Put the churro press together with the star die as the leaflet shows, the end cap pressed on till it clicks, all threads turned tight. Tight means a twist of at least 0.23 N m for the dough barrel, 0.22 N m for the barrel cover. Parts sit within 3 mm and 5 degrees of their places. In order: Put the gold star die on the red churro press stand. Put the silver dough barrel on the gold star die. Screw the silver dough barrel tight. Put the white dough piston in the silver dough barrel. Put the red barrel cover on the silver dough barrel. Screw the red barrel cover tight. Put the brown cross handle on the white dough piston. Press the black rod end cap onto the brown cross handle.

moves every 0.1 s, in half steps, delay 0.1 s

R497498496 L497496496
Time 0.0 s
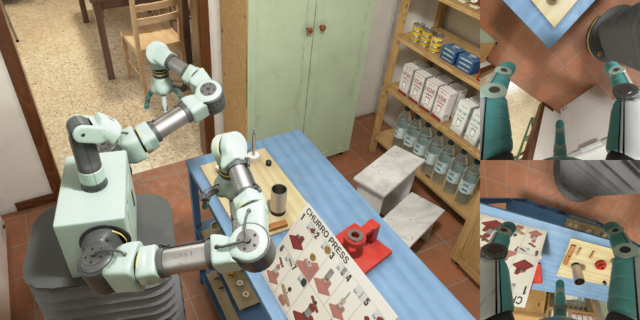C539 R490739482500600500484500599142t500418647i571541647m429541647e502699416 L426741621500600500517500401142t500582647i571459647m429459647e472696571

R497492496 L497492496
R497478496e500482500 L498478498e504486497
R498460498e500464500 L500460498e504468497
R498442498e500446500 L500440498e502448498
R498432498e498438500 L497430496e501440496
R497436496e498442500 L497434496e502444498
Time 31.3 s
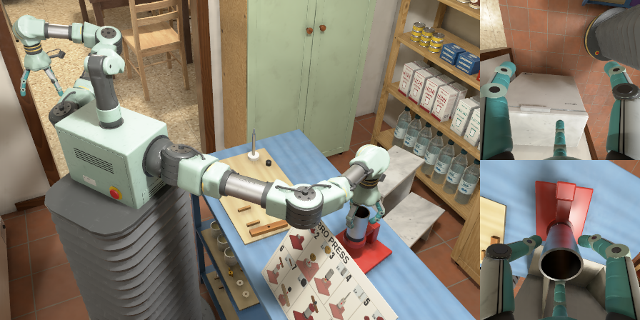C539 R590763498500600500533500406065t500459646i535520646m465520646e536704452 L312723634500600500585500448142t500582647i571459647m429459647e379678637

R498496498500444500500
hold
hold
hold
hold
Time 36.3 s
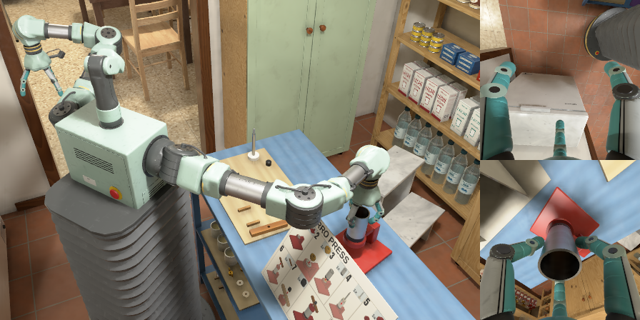C539 R590763498500600500570500571057t500464646i531518646m467518647e536704452 L312723634500600500585500448142t500582647i571459647m429459647e379678637

R498496500500366498500i502501500m498501500
R498496498500364498500t500499500i502501500
R496498499500362500500
R496498499500362500500i501501500
R496498499500362500500
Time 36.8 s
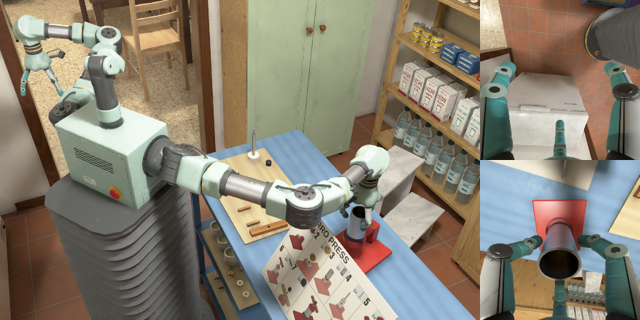C539 R590763498500600500477500597064t500460646i535520646m465520647e536704452 L312723634500600500585500448142t500582647i571459647m429459647e379678637

R498496498500362500500t500499500
R498496498500362498500
R498496498500362498500
R496496499500364498500
R496496499500364500500m500501500
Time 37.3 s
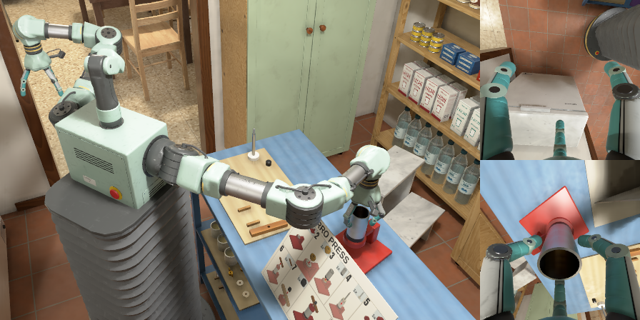C539 R590763498500600500410500543065t500459646i535520646m465520647e536704452 L312723634500600500585500448142t500582647i571459647m429459647e379678637

R496496499500362500500
R498496498500362500500
R498498500500362500500
R498498500500362500500
R496498499500362500500
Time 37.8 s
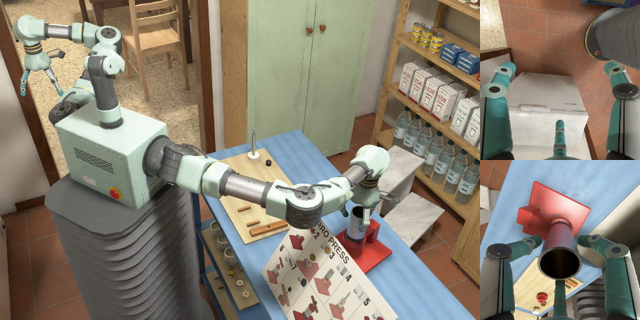C539 R590763498500600500420500440065t500459646i535520646m465521647e536704452 L312723634500600500585500448142t500582647i571459647m429459647e379678637

R496496499502362498500
R496496499502362498500
R498496498502364500500
R498496498500366500500
R498496498500386500500
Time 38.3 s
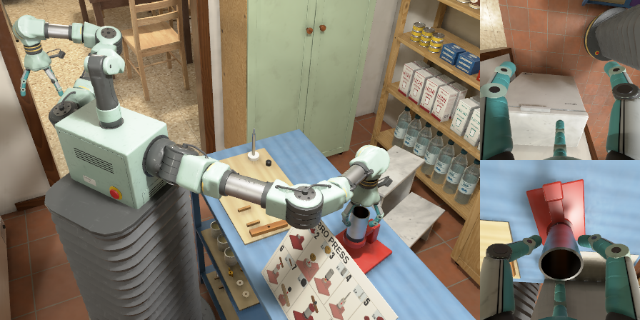C539 R590763498500600500506500400065t500459646i535520646m465521647e536703452 L312723634500600500585500448142t500582647i571459647m429459647e379678637

R496496499500410498500
R496496499500444500500
hold
R498496498500490500500
R498498500
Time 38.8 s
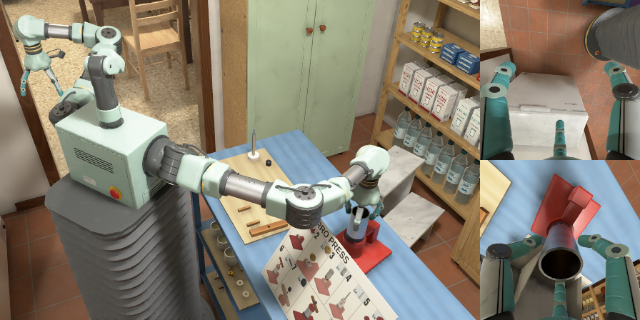C539 R590763498500600500561500421065t500459646i535520646m465521647e536704452 L312723634500600500585500448142t500582647i571459647m429459647e379678637

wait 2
R496496499
Rt500503500i497498500m503498500
Rt500504500i496498500m504497500
Rt500504500i496498500
Rt500504500i496498500m504497500
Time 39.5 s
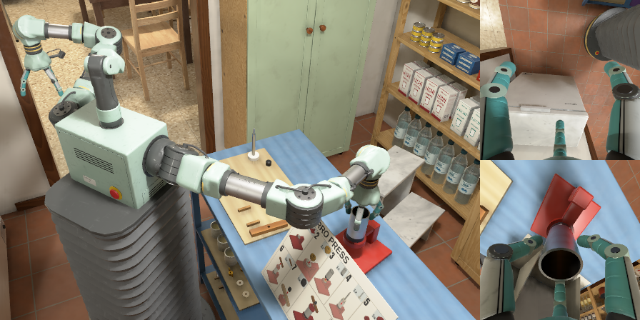C539 R590763498500600500562500422061t500461646i533519646m467519647e536704452 L312723634500600500585500448142t500582647i571459647m429459647e379678637

R498498498500504500500t500504500i496498500m504498500
R498498498500524500500t500501500i499500500m501500500
R496498499500548500500t500505499i492495498m509495498
R496498499500582500500t500513496i482490493m518489493
R496496501500608500500t500520493i474486488m526484488
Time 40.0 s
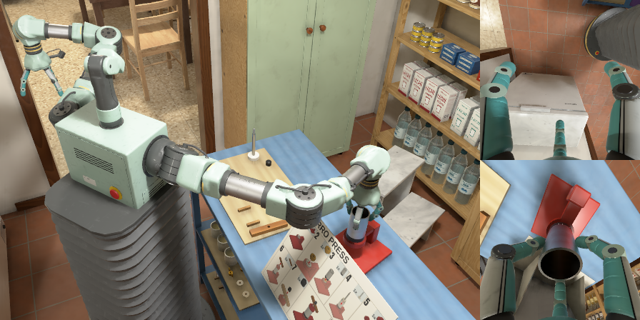C539 R590763498500600500553500415055t500465646i531518647m470518647e536704452 L312723634500600500585500448142t500582647i571459647m429459647e379678637

R496496501500628500500t500517494i475488489m523485489
R496496501500634500500t500516495i477489491m521486491
R496496499500638500500t500514495i479490492m520487491
R496496499500638500500t500514496m519487492
R496496499500638500500t500513496i480491493m518487492
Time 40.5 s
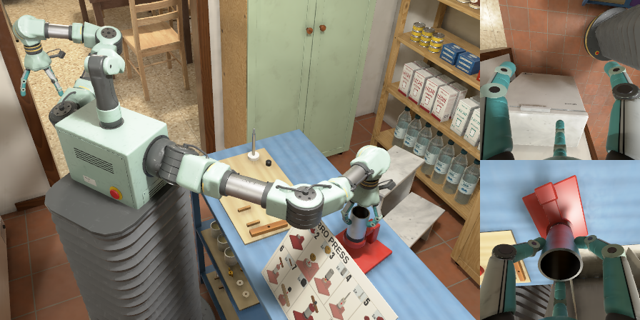C539 R590763498500600500470500405051t500467646i530516646m471517646e536704452 L312723634500600500585500448142t500582647i571459647m429459647e379678637

R496496499500638500500
R496496499500638500500i480492493m518488493
R496496499500638500500
R496496499500638500500
R496496499500638500500
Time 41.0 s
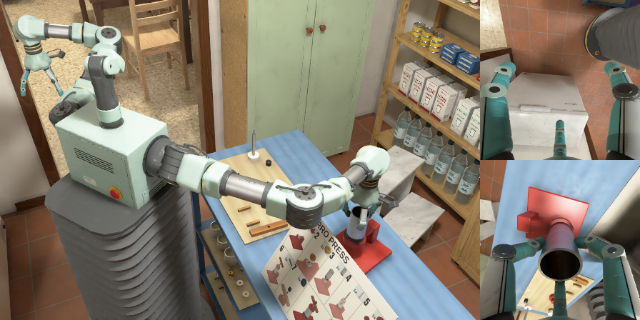C539 R590763498500600500404500473052t500466646i530516646m471517646e536703452 L312723634500600500585500448142t500582647i571459647m429459647e379678637

R496496499500638500500
R496496499500638500500
R494496501500638502500
R494496501500638502500
R496496501500638502500
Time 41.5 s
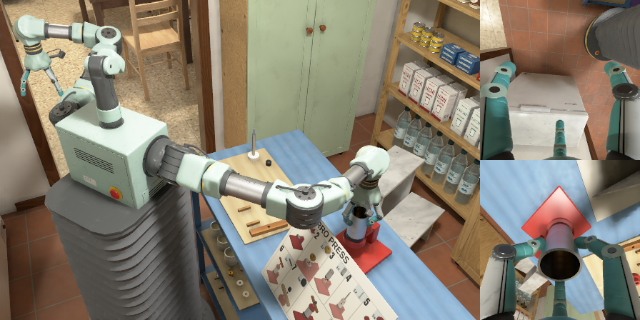C539 R590764498500600500424500565052t500466646i530516646m470517646e536703452 L312723634500600500585500448142t500582647i571459647m429459647e379678637

R496496499500638500500t500513496i481493494m518489493
R496496499500638500500
R496496499500638500500
R496496501500638500500
R496496501500634500500
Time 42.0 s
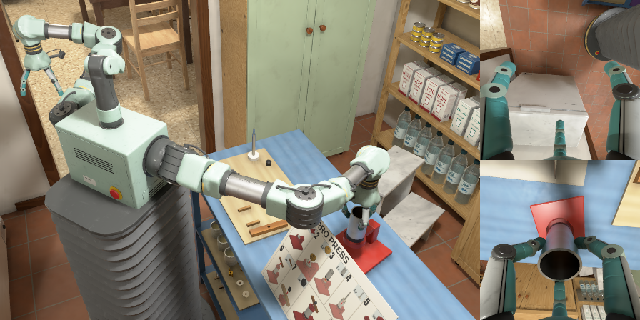C539 R590764498500600500513500599052t500466646i529517646m470516646e536704452 L312723634500600500585500448142t500582647i571459647m429459647e379678637

R496496499500616500500i482493494
R496496499502590500500t500512496i483493494m518490493
R496496499502556500500
hold
hold
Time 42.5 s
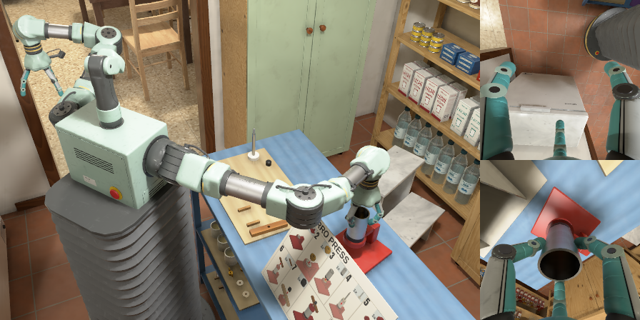C539 R590764498500600500576500565052t500466646i529517646m470516646e536704452 L312723634500600500585500448142t500582647i571459647m429459647e379678637

hold
hold
Rt500509497i486494496m514492495
R496494501500496500500t500503499i495498499m505497499
R496494501500478500500t500499500i501500500m499500500
R496496501500452500500t500498500i502501500m498501500
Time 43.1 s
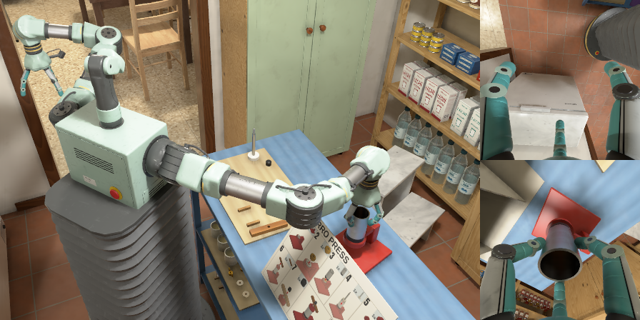C539 R590764498500600500580500560053t500466646i529517646m469517647e536703452 L312723634500600500585500448142t500582647i571459647m429459647e379678637

R496496499500416500500t500497500i503501500m498502500
R496496499500388498500t500496500i504502500m498503500
R498498498500370498500m498502500
R498498498500362498500i503502500
R498498498500360500500m499501500
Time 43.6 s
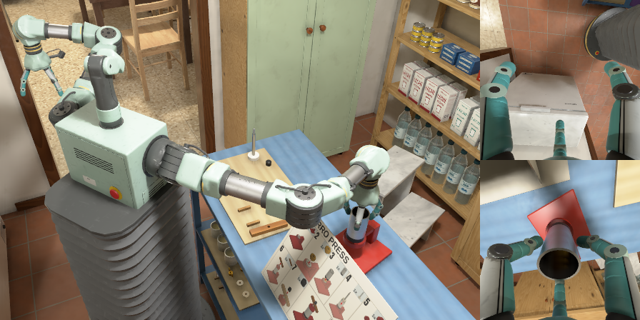C539 R590763498500600500524500597062t500461646i533519646m466519647e536703452 L312723634500600500585500448142t500582647i571459647m429459647e379678637

R496498499500360500500t500499501
R496496499500360500500i501500500
R496496499500358500500
R496496499500358498500
R496498499500358498500
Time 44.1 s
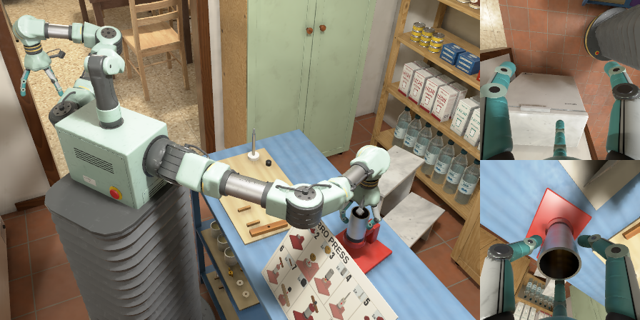C539 R590763498500600500431500572064t500460647i535520646m465520647e536704453 L312723634500600500585500448142t500582647i571459647m429459647e379678637

R496496499500360498500
R498496498500360500500
R498496498500360500500
R498498498500358500500
R496498499500358500500
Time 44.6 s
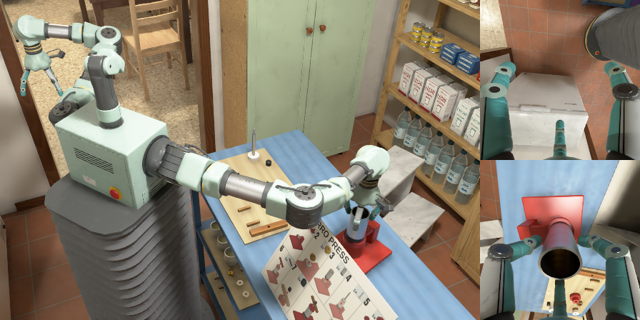C539 R590763498500600500402500480064t500460647i535520646m465520647e536704453 L312723634500600500585500448142t500582647i571459647m429459647e379678637

R496498499500358498500
R496496499500360498500
R496496499502360500500
R496496499500358500500
R498496498500358500500
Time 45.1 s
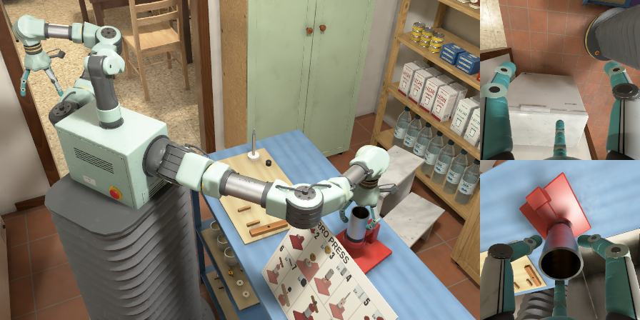C539 R590763498500600500466500406064t500460647i535520646m465520647e536704452 L312723634500600500585500448142t500582647i571459647m429459647e379678637

R498496498500358500500
R498498498500360500500
R496498499500360500500
R496498499500362500500
R496496499500382500500
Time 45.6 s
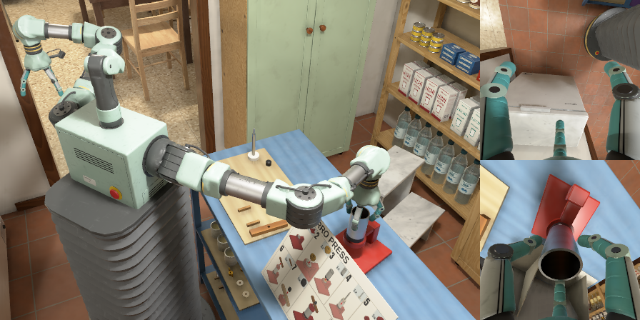C539 R590764498500600500562500421064t500460647i535520646m465520647e536704453 L312723634500600500585500448142t500582647i571459647m429459647e379678637

R496496499502406500500
R496496499502442500500
hold
hold
hold
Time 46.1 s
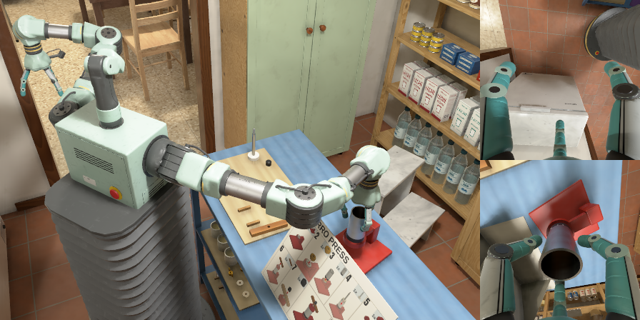C539 R590763498500600500593501462064t500460647i535520646m465520647e536704452 L312723634500600500585500448142t500582647i571459647m429459647e379678637

hold
Rt500505500i497498500m504498500
Rt500506500i491495500m509495500
Rm505498500
R498498498500504498500t500506500i496498500m501500500
R496498499500522500500t500505499i494497498m507496498
R496498499500546500500t500516495i481489492m521488492
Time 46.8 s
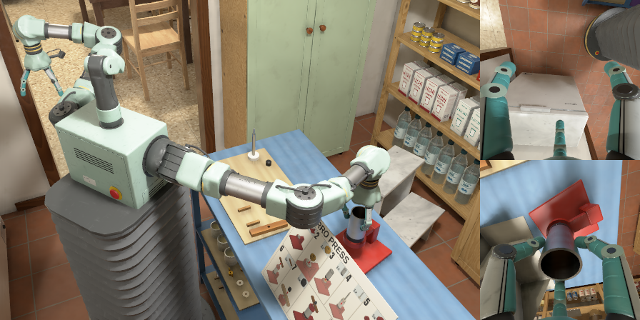C539 R590763498500600500593500463055t500465647i530517647m468518647e536703452 L312723634500600500585500448142t500582647i571459647m429459647e379678637

R496498499500580500500t500524490i469483485m533481484
R496498499500606500500t500525489i468483483m532480482
R496496499500624500500t500523490i469485485m530480484
R496496499500630500500t500522491i470486486m529481485
R496496499500634500500m528481486
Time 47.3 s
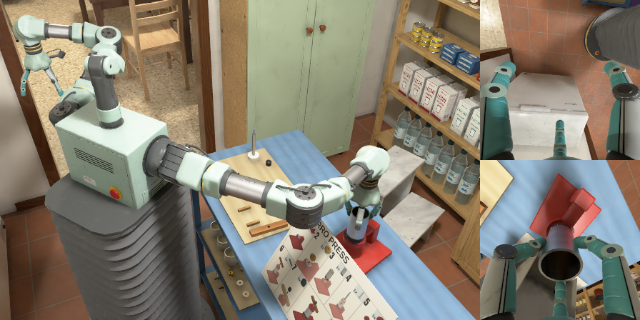C539 R590764498500600500559500419051t500468646i530516646m471518646e536703452 L312723634500600500585500448142t500582647i571459647m429459647e379678637

R496496499500634500500
R495496497500634500500
R495496497500634500500
R493496497500634500500
R494496499500634500500
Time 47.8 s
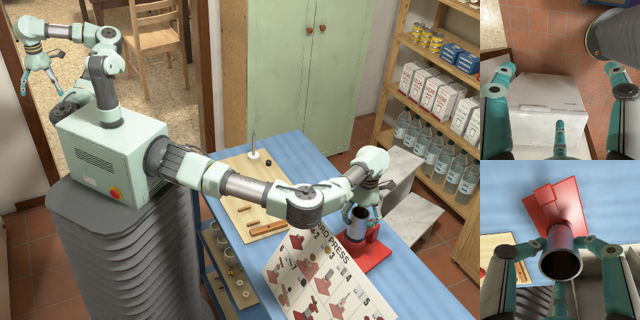C539 R590764498500600500468500405051t500468646i530516646m471518646e536703452 L312723634500600500585500448142t500582647i571459647m429459647e379678637

R494496499500634500500i469487486m528480486
R494496499502634502500
R494496499502634500500
R494496499500634500500
R494496501500634500500
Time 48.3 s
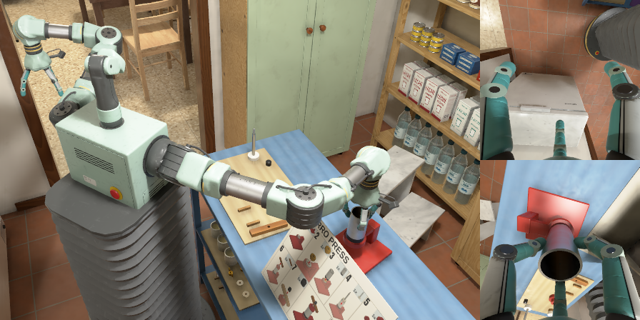C539 R590764498500600500404500472051t500467646i529516646m470517646e536703452 L312723634500600500585500448142t500582647i571459647m429459647e379678637

R494496501500634502500
R494496501502634500500
R494496501502634500500
R494496501500632500500
R494496501500630500500
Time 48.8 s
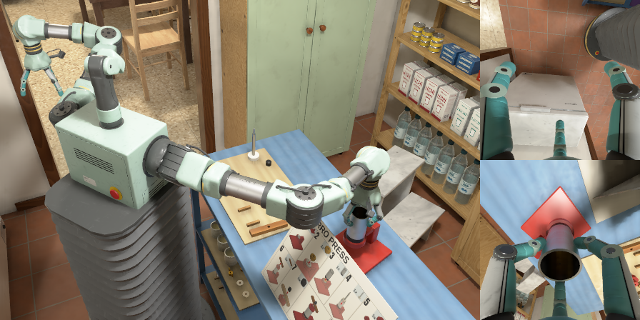C539 R590764497500600500417500555051t500467646i529516646m470517646e536703452 L312723634500600500585500448142t500582647i571459647m429459647e379678637

R496496503500612500500i470488486m529481485
R496496503502592500500
R496496501502580500500
R496496501502578500500
R496496501500574500500
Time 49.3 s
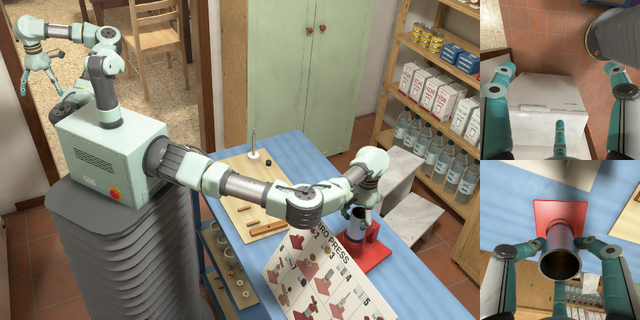C539 R590764498500600500483500599051t500467646i528516646m470517646e536703452 L312723634500600500585500448142t500582647i571459647m429459647e379678637

R496496501500570500500
R496496501500558500500
R496496501500548500500
R496496501500530500500i468491486
Rm527478485
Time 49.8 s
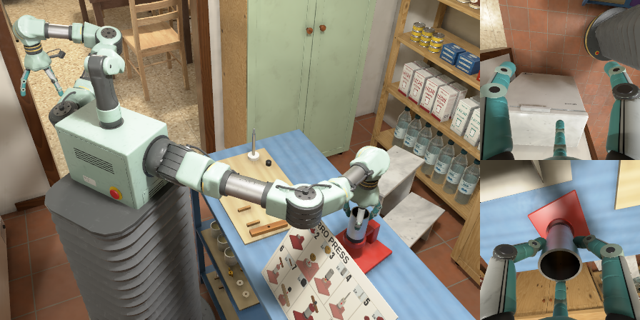C539 R590764498500600500534500594051t500467646i530514646m472519646e536703452 L312723634500600500585500448142t500582647i571459647m429459647e379678637

Ri466494486m525476485
hold
Ri466496486m524474485
hold
Rt500511497i482495495m514488495
Rt500501500i500499500m501500500
R496496501502506500500t500499500i501501500m499501500
R496496501t500498500i502502500m498501500
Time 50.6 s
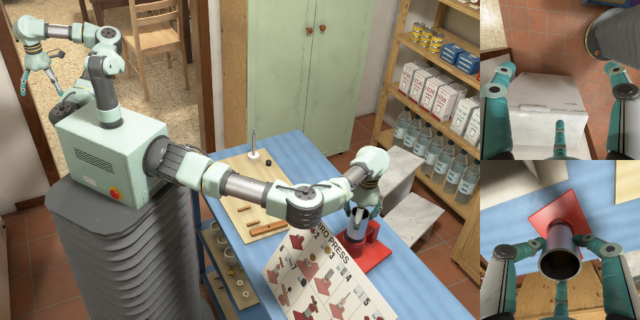C539 R590764498500600500539500592053t500466647i532512646m472522647e536704453 L312723634500600500585500448142t500582647i571459647m429459647e379678637

R496486499t500497500i502503500m497501500
R496466499500500500500t500495500i505505500m494502500
R496436501t500494500i504505500m494500500
R493408504t500496500i502505500m496499500
R482396522500496500500m498498500
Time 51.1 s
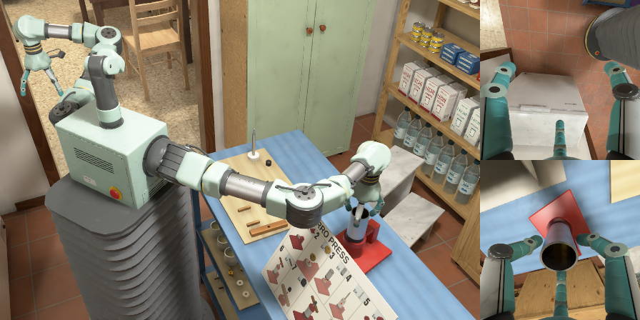C539 R590758498500600500540500591065t500459647i536518646m466523647e536703453 L312723634500600500586500448142t500582647i571459647m429459647e379678637

R464404552500490500500i500502500
R446422583500482500500
R434442606500476500500i500501500e525514560 Le502500500
R426456616500472500500e525502562
R425466618500472500500e524492566
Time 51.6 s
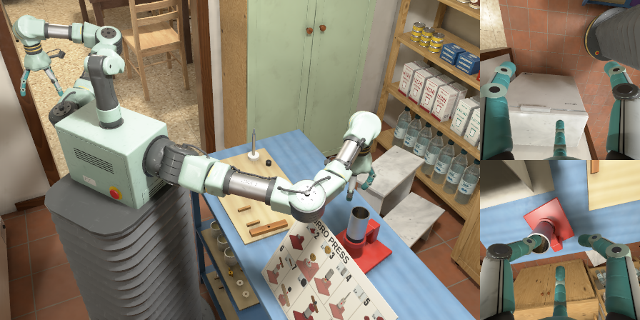C539 R582741512500600500531500595067t500459647i536520646m464521647e539707460 L312723634500600500585500448142t500582647i571459647m429459647e379678637

R423474618500470500500e523488573 Le502502500
R423480620500470500500e523486581
R423484622500470500500e520482586 Le502504500
R423486622500472500500e517476590 Le502502500
R423490622500472500500e513472593 Le500504500
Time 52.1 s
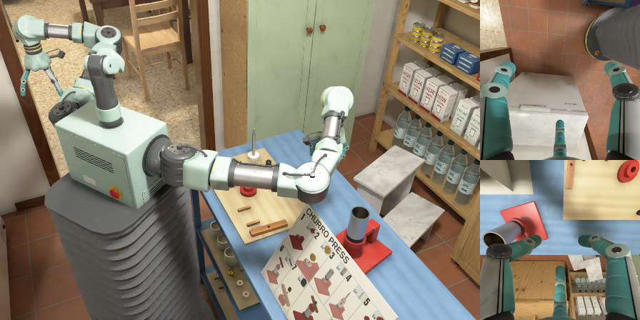C539 R567737538500600500510500600067t500459647i536520646m464521647e543704474 L312723634500600500585500448142t500582647i571459647m429459647e379678637

R423494622500470500500e509470600
R423496622502470502500e505468601
R423500620502470502500
R423502620502472502500
R423506620502470500500
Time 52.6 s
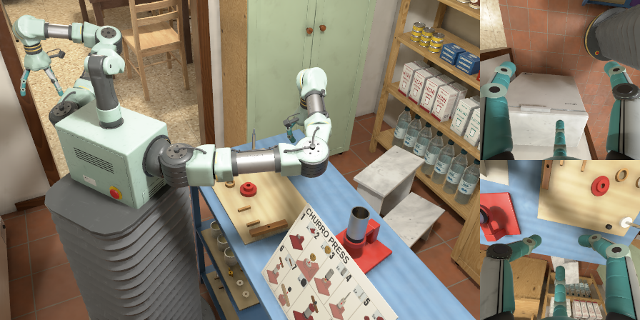C539 R553736561500600500491500600067t500459647i536521646m464521647e545698494 L312723634500600500585500448142t500582647i571459647m429459647e379678636

R423510622500470500500
R425510622500470500500
R425516620500470500500
R425520618502472500500
R425524618502472500500
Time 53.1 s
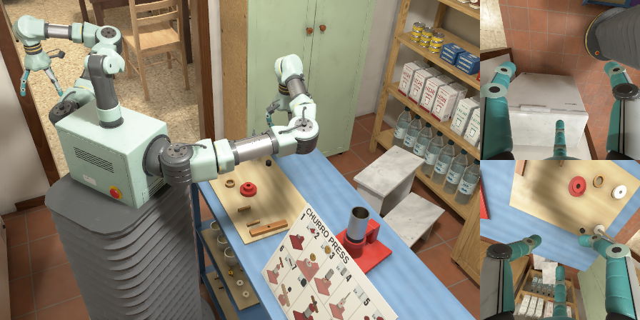C539 R536739589500600499468501595067t500459647i536521646m464521647e542697519 L312723634500600500585500448142t500582647i571459647m429459647e379678637

R426528618502470500500
R428534615502470500500
R430540613502470500500
R433552608502474500500
R437566599502476500500
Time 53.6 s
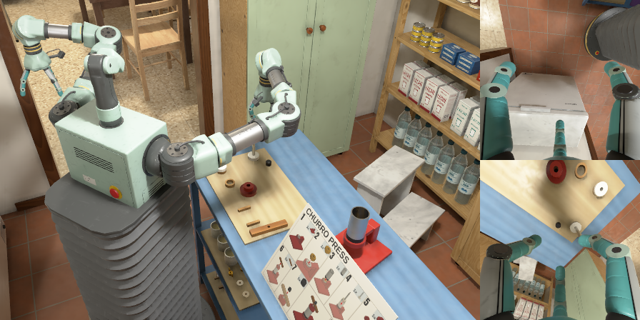C539 R521746614500600499448501586067t500459647i536521646m464521647e531700543 L312723634500600500585500448142t500582647i571459647m429459647e379678637

R449572578502482500500
R466570550
R483554526
hold
hold
